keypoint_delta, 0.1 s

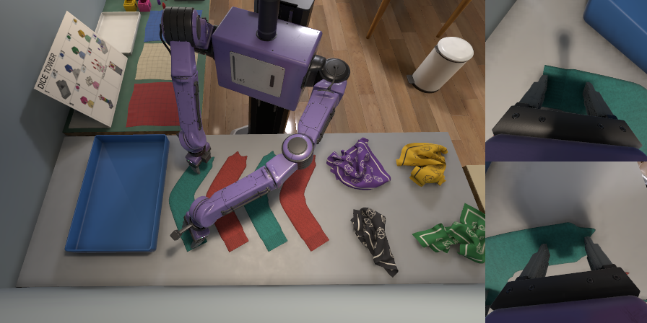R -178 963 435, 0 100 -1, 51 1 86, 68. L -201 958 147, -37 91 -19, -46 0 89, 69. Base. Camera 1757, -1 91 42, 100 1 0

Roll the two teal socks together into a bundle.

R498503496504501508497499497 L498502503504500491496500507 B500500500
